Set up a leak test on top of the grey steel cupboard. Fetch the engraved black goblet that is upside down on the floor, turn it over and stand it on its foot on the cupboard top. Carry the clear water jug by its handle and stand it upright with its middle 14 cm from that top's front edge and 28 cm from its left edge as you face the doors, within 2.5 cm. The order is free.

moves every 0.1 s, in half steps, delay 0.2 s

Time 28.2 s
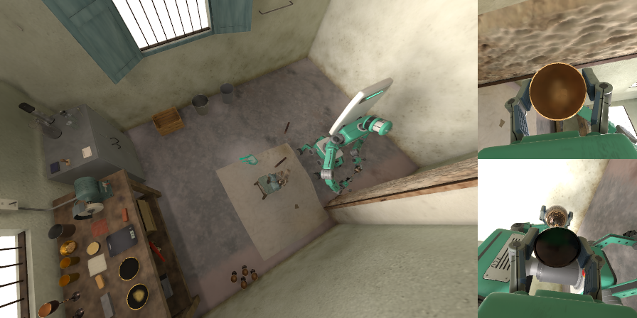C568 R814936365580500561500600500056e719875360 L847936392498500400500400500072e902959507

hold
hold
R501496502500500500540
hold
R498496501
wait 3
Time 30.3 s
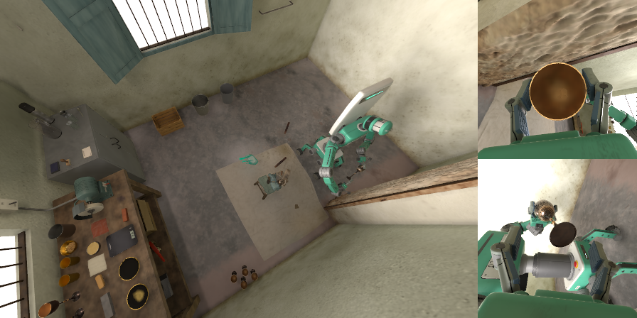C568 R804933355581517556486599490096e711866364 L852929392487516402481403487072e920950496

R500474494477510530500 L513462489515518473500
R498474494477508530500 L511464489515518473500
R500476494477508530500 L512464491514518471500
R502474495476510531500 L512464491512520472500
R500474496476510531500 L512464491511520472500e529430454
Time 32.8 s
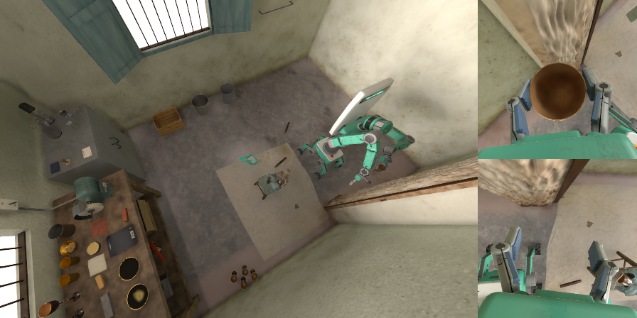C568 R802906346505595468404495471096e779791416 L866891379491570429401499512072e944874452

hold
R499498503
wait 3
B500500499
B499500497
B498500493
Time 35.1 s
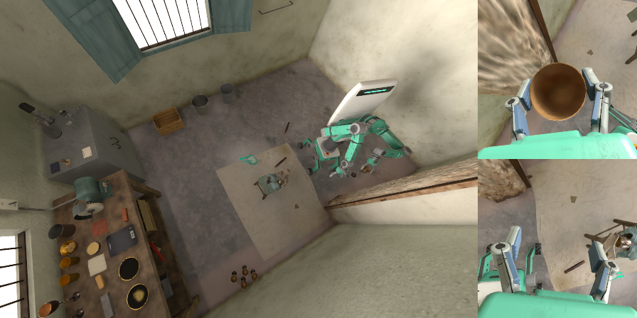C568 R753907364495595468400495504096e755791436 L824891375468570435410499543072e924874421

B487499434
B487499432
B487499430
B486499427
B485499424
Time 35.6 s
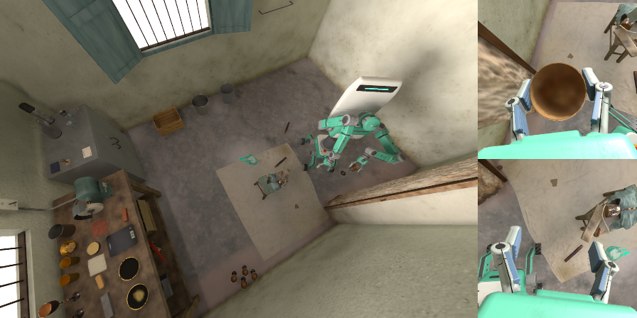C568 R724907387487595470404496527096e743791456 L795891380454570445423499563072e903874402

B485500422
B485500421
B484500419
B483499417
B483499415
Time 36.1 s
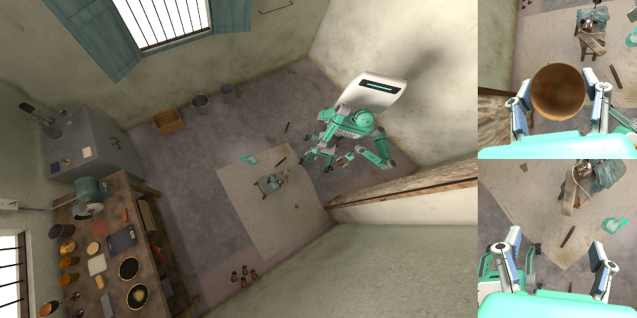C568 R696907422479595475415496553096e734791483 L763891396441570460444499583072e873874386

B484499414
B483500413
R503496501 B483500412
B483499411
B483499410
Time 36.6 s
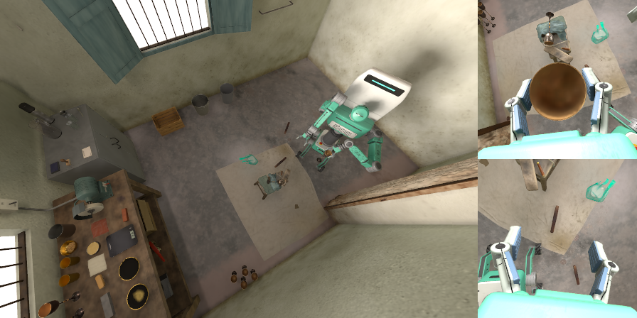C568 R679907469473595483436496577096e734791515 L734891423431570480472499596072e836874380

B482499410
B482500409
B482500410
B482500410
B483499410
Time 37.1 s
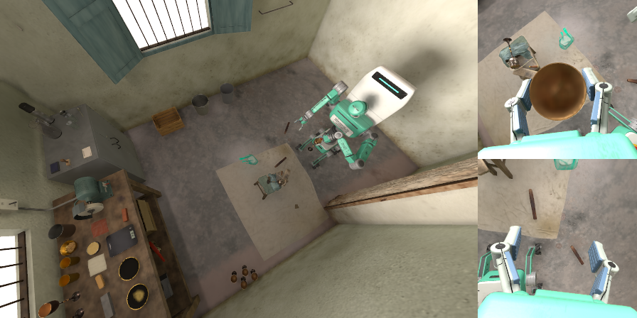C568 R678907522468595492465496593096e744791547 L714891460428570504505500600072e797874386

B483499410
B483499411
B483500412
B483500413
B483500414
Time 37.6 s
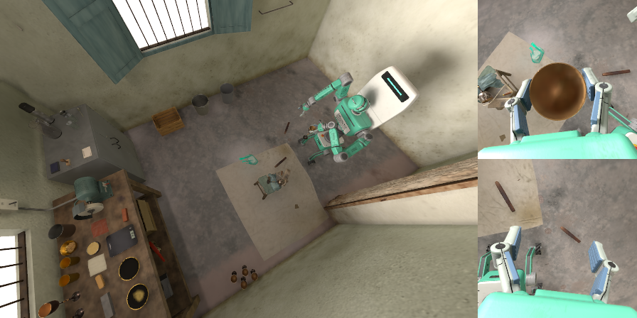C568 R693907571468595503497496600096e764791573 L708891501434570527537500593072e761874404

B483499415
B484499416
B484499418
B485499421
B485499423
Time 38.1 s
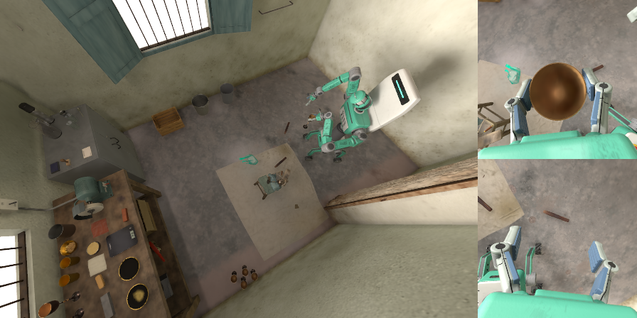C568 R725907615471595514531496595096e796791594 L716891544447570548566500575072e731874437

B485500425
B485500426
B486500429
B487499432
B488499435
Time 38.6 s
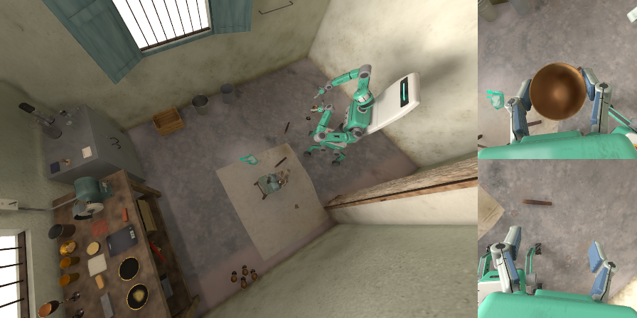C568 R757907638475595521554496584096e818791600 L730891571460570560583500556072e720874462

B488499438
B488499441
B489499443
B490500447
B491500450
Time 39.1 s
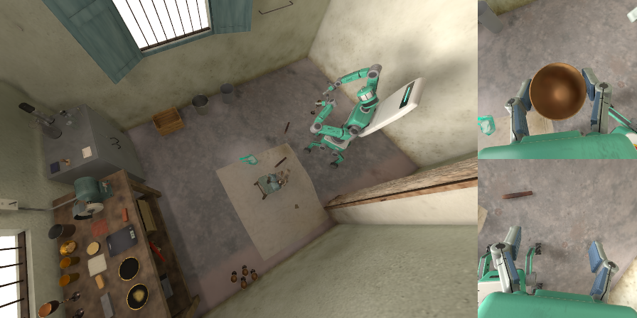C568 R791907652480595526572496570096e842791601 L750891593475570567594499535072e714874490

B491500454
B492499457
B492499461
B493499464
B494500469
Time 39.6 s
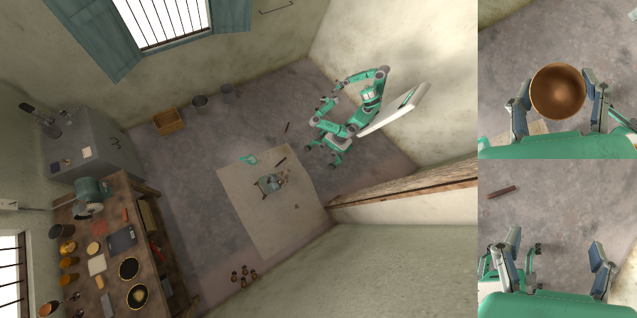C568 R818906657485595529583496556096e859791598 L767891607487570571598499518072e714874511

B495500472
B495500476
B496499480
B497499484
B498500488
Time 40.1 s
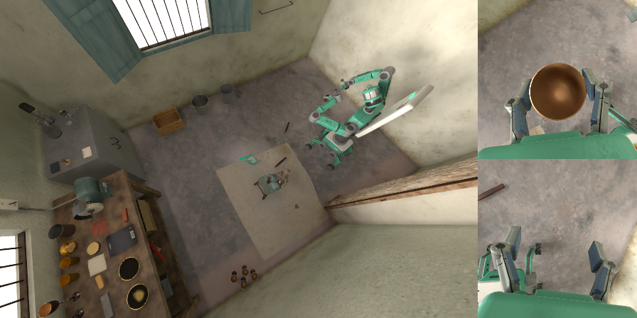C568 R834907658488595530588496547096e870791594 L778891613495570572600499508072e716874525

B498500492
hold
hold
hold
hold
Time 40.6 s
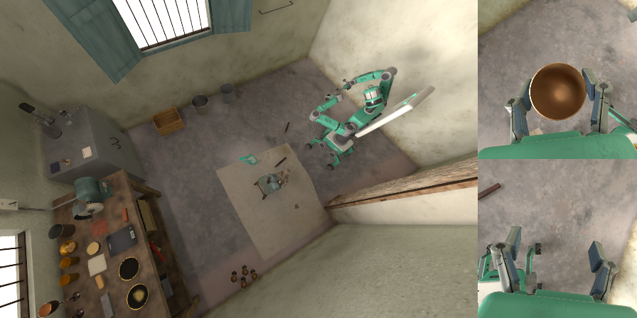C568 R840907658490595531590495544096e874791593 L782891615497570572600499505072e717874529

R501492497 L501490497
R502484499e498490505 L501484497e500488500
R502476499e496480506 L501476497e500480500
R502470499e496472506 L502468499e500472500
R501464497e496468506 L502462499e500468500
R499456498e497462503 L501454497e500460500
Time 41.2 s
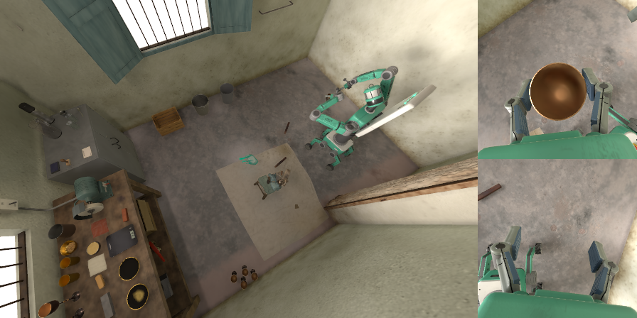C568 R840903658490595531590495544096e874788593 L782888615497570572600499505072e717872529

R499448498e500458500 L501448497e500454500
R501446497e502458499 L501446497e500452500
R502448499e501458502 L502448499e500456500
R502452499e499460503 L501450497e500456500
R502458499e496462506 L499456498e500460500
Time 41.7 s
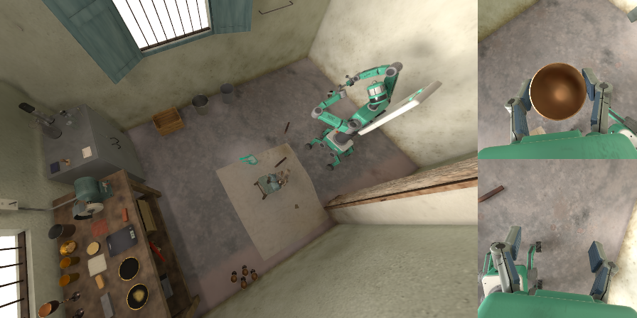C568 R840891657490595531590495544096e875778592 L782876615497570572600499505072e717861529

R501458497e496462506 L501456497e500462500
R501456497e496460506 L502454499e500460500
R501454497e497460503 L502452499e500458500
R502456499e495462504 L501454497e500460500
R502458499e496462506 L501458497e499462498
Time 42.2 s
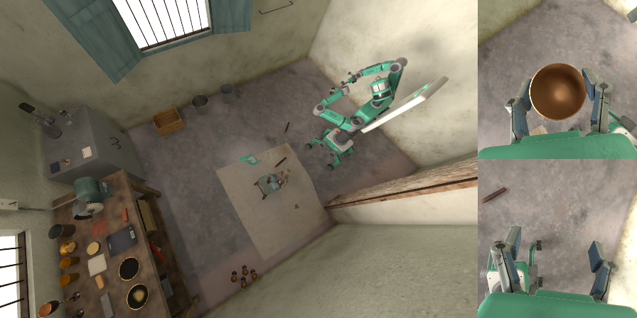C568 R840880657490595531590495544096e875766592 L782864615497570572600499505072e717849530

R500454500e498460505 L501456497e500460500
R499454498e498460505 L501454497e500458500
R501456497e496462506 L501454497e500460500
R501454497e497460503 L501452497e500458500
R502454499e497460503 L502454499e500458500
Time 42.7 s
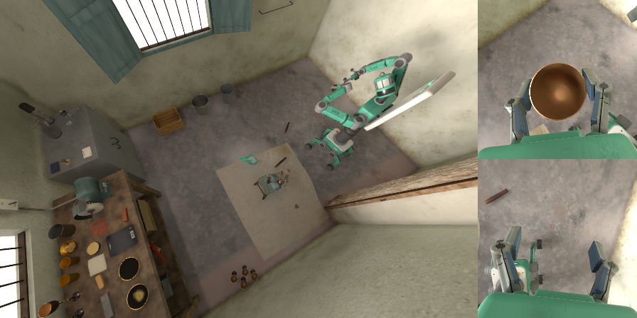C568 R839868657490595531589495544096e875753592 L782852615497570572600499505072e717836529

R502456499e496462506 L502454499e500460500
R502458499e494462507 L501456497e500462500
R501454497e496460506 L501454497e499458498
R501452497e497458503 L501452497e500456500
R501454497e498460505 L501452497e500458500
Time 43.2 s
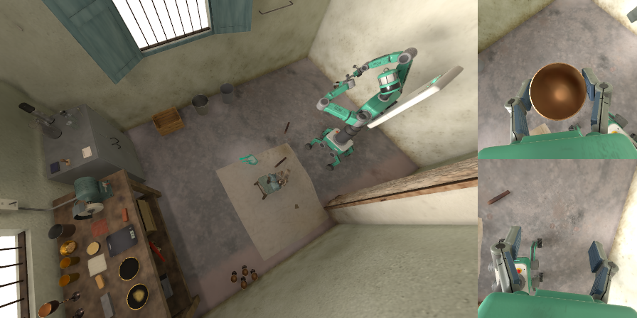C568 R840858658490595531590495544096e875744592 L782842615497570572600499505072e717827530

R502456499e498462505 L501454497e500460500
R502458499e496462506 L502456499e500462500
R501456497e495460504 L502456499e500460500
R501454497e495460504 L501454497e500458500
R501452497e497460503 L501452497e500458500
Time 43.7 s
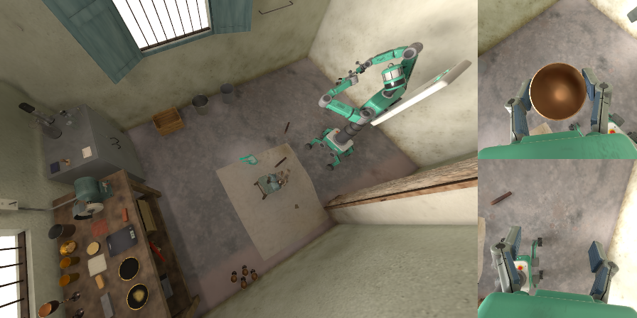C568 R840847658490595531590495544096e875733592 L782831615497570572600499505072e717816529

R502454499e496462506 L501454497e500460500
R502456499e496462506 L501454497e500460500
R502458499e496462506 L501456497e500460500
R501456497e496462506 L501454497e500460500
R501456497e496460506 L503454497e500460500
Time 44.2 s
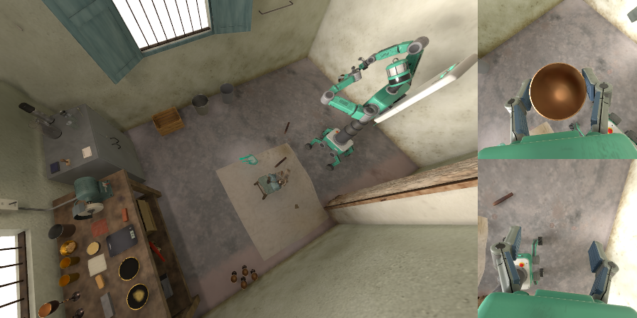C568 R840835658490595531590495544096e875722592 L782820615497570572600499505072e717805529

R501456497e496460506 L503456497e500460500
R501460497e495462508 L502460499e500462500
R501466497e492466512 L502466499e499468498
R501474497e491474510 L501472497e499476498
R502482499e494486507 L501482497e499486498
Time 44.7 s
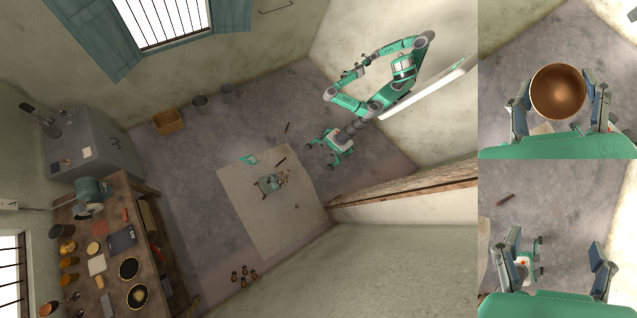C568 R839825658490595531590495544096e875711592 L782809615497570572600499505072e717794529

L501490497
hold
hold
hold
B501499500
B504497501
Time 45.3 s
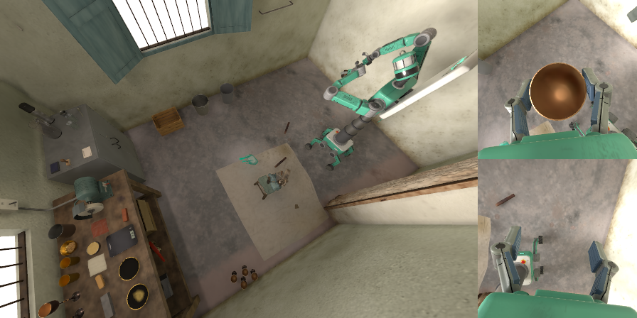C568 R839822658490595531590495544096e874707593 L782807615497570572600499505072e717790529

B509494503
B515490504
B521486506
B526482508
B532478510
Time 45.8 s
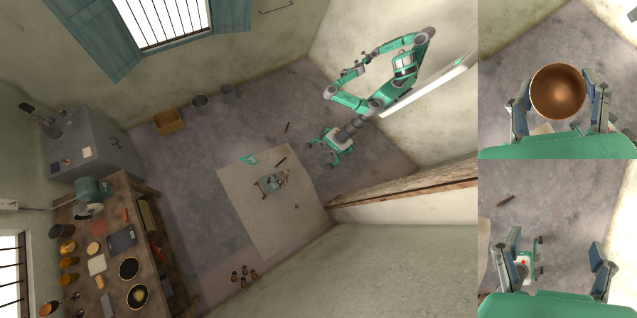C568 R837822662489594531589495545096e873707597 L780806619496569572600499506072e717790533

B537475511
R504498500 B541473512
B545470513
B549468514
B552465516
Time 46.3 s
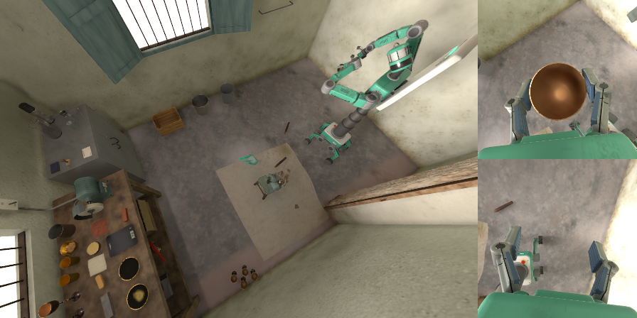C568 R831822685488595530587495549096e869707619 L776807639494570572600499510072e715790549

B555463517
B558461517
B560461517
B562460518
B563459519
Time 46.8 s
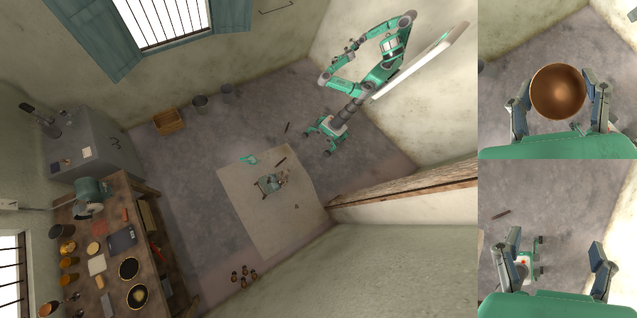C568 R818822717486595530584495554096e861706653 L766807668489570571599499515072e711790574

B563458519
B562459518
B562459518
B560460518
B558461518
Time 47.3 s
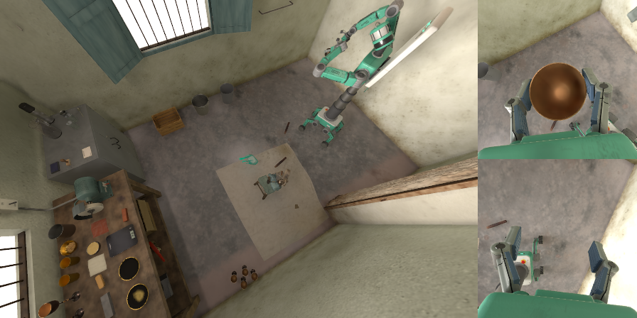C568 R802822754484595529580495559096e848706692 L752807702485570570598499522072e704790603

B556463517
B554465516
B551467514
B547469513
B542471513
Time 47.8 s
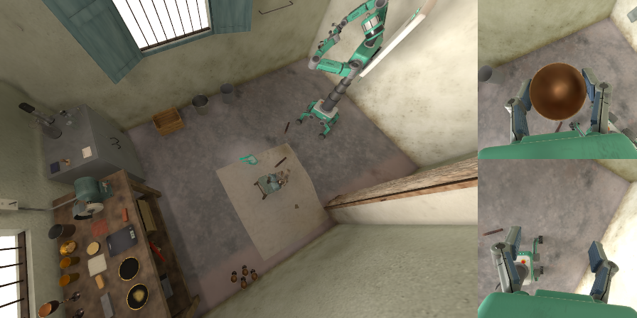C568 R784822787483595527577496564096e834706728 L739807731480570569596500528072e696790630

B537474512
B533478510
B528481508
B523485507
B517488505
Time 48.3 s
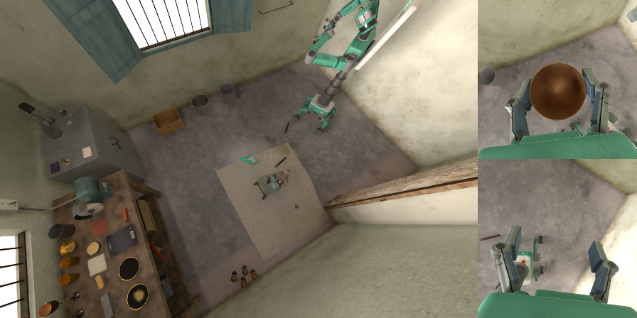C568 R771822810481595526574496568096e822706756 L727807752477570568595500532072e688790651

B512492503
B506496502
B504499503
B507499507
B515498514
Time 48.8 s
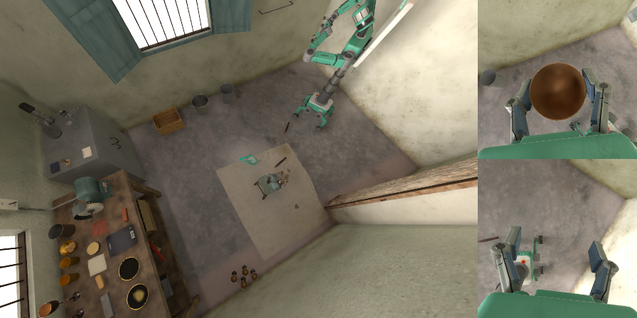C568 R767822815481595526573496568096e819706762 L724807757476570568594500534072e686790656

B524497522
B533496529
B540495535
B546495541
B553495547
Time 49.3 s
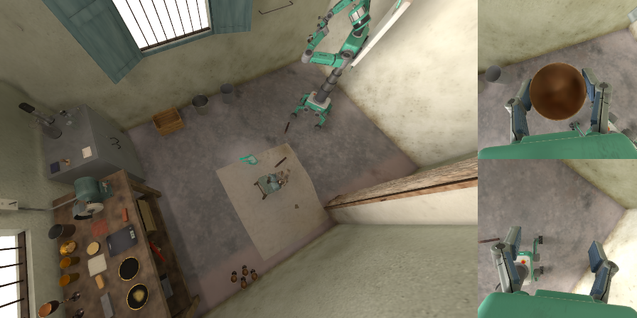C568 R748822818479595525568495574096e807707769 L710807757471570566591499541072e681790654

B558495552
B563495557
B567495560
B570495563
B571494565
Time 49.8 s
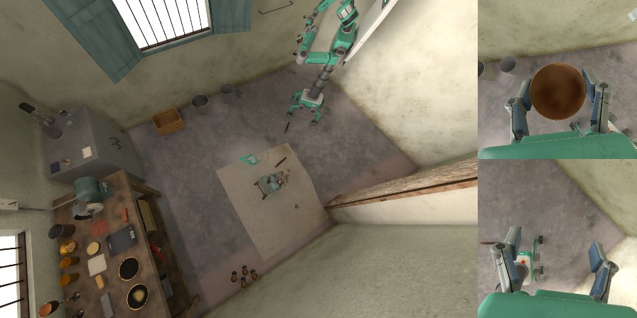C568 R702822822475595521553496585096e770707783 L676807755459570559582500557072e667790648

B573494566
B573494565
B572494564
B570494563
B568495561
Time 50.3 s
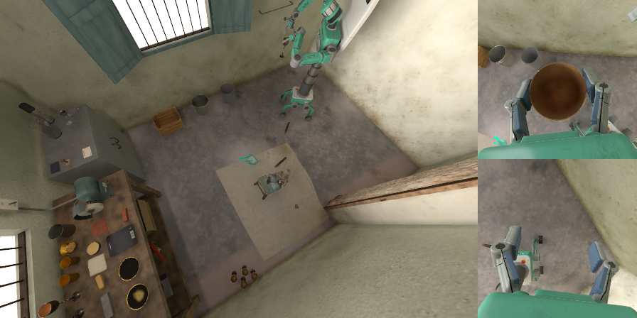C568 R643822813471595514531496595096e719706791 L633807741447570548567500575072e650790636

B564495558
B560495554
B554495549
B549495544
B542495538
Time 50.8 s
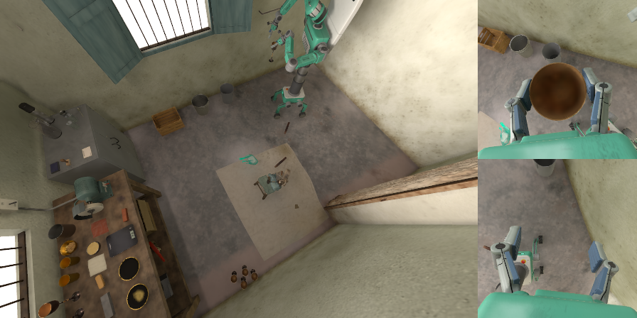C568 R593822792469595508510495599096e671706787 L599807721438570536549499587072e638790621

B535496532
B527497525
B519498517
B511499510
hold
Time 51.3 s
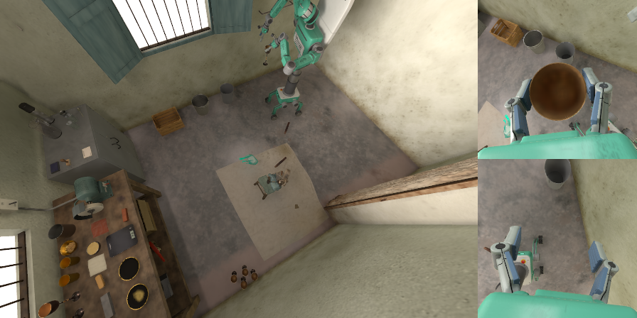C568 R567822777468595504498495600096e643706780 L581807706434570528538499592072e631790611

B503500501
B507501501
B514501502
B519502503
B524502504
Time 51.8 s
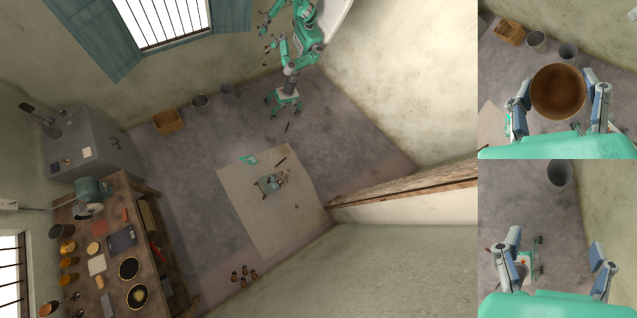C568 R564822774467594503497496600096e637706779 L579806704433569527537500593072e630790609

B529503505
B533504506
B538505507
B542505508
B547505509
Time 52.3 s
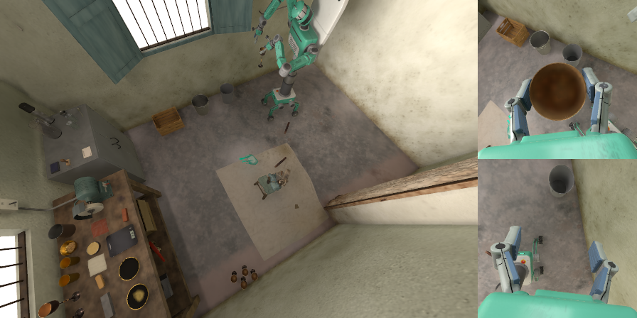C568 R549822767467595503495496600096e624706773 L565807697433570526535500594072e619790604

B550505509
B554506510
B557506511
B561507511
B564507512
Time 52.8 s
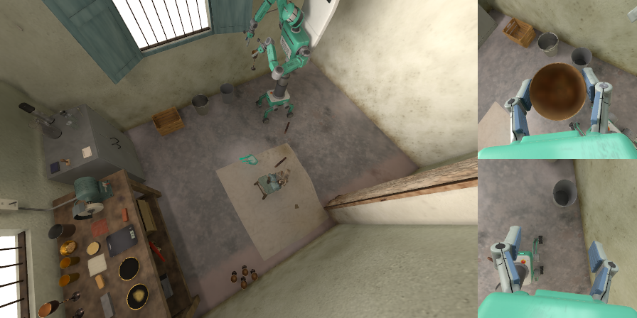C568 R519822751467595501491496599096e593706760 L539807682432570523532500595072e595790590

B567508512
B569508513
B571508513
B573508513
B574508513
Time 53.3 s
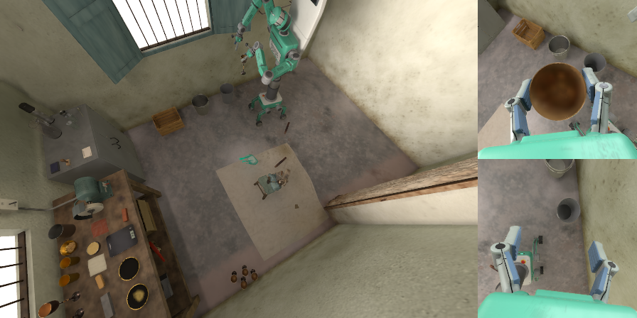C568 R489822733467595500487495599096e565706746 L510807665431570520528500596072e573790577

B576509514
B576509514
B577509514
B577509514
B576509514
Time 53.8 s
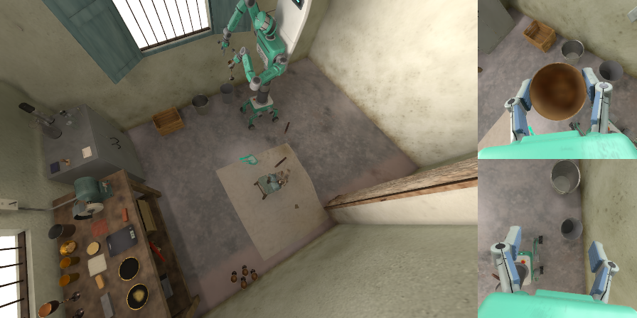C568 R451822709468595498482495598096e527706726 L476807642430570517523499597072e544790558

B575509514
B574509514
B574508514
B572508513
B570508513
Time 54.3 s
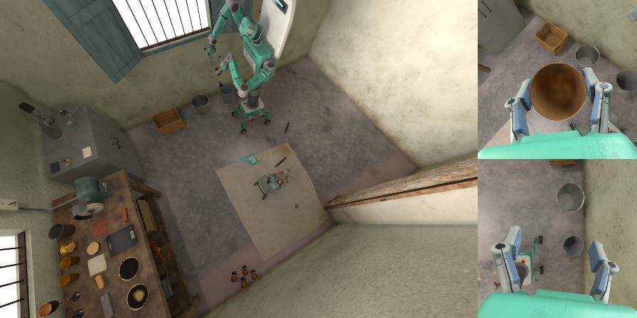C568 R415822682468595497477495597096e490706704 L443807617429570513518499598072e515790536

B568508513
B565507512
B562507511
B559507511
B556506510
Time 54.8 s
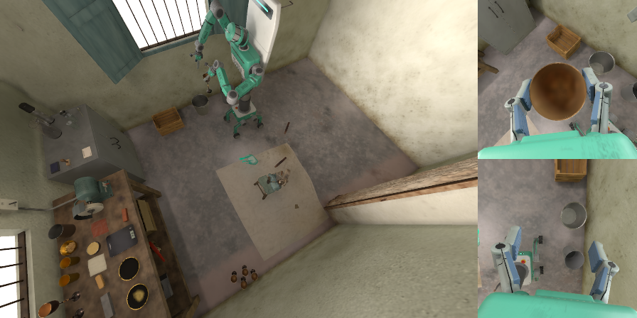C568 R380822655468595495472495596096e451706677 L412807590429570510513499599072e485790511

B552506510
B548505509
B544505508
B540504507
B535504506
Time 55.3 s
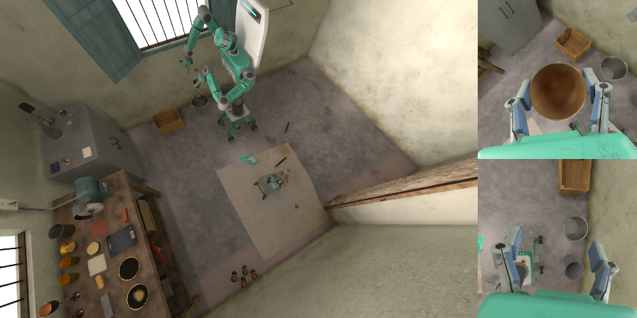C568 R359822636468595494469495595096e431706663 L393807573429570507510499600072e470790498

B531503506
B526503505
B521502504
B516502503
B511501502
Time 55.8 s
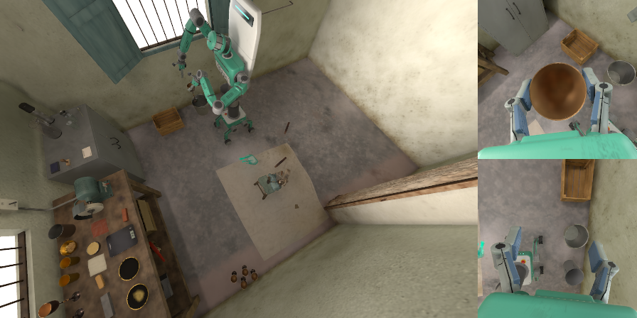C568 R345822623468595494467495594096e415706651 L381807561428570506508499600072e458790487

B505501501
B502500500
B504500500
B508500500
B513500500
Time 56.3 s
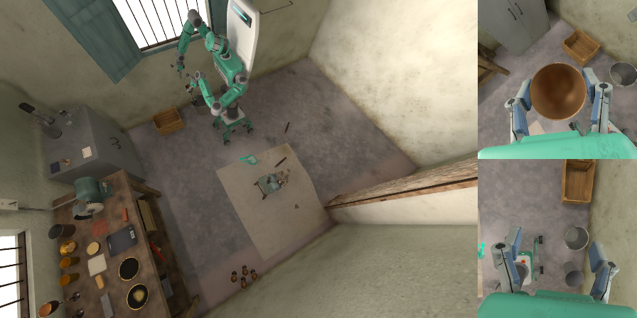C568 R342822620468595493467495594096e411706647 L378806558428569506507499600072e455790483

B518500500
B523500500
B527501500
B531501501
B535500501
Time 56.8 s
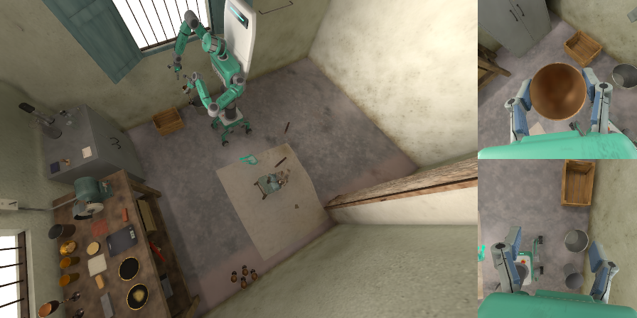C568 R333822615468595493467495594096e402706641 L369807553428570505507500600072e446790478

B539500500
B542500500
B546501500
B550501501
B554501501
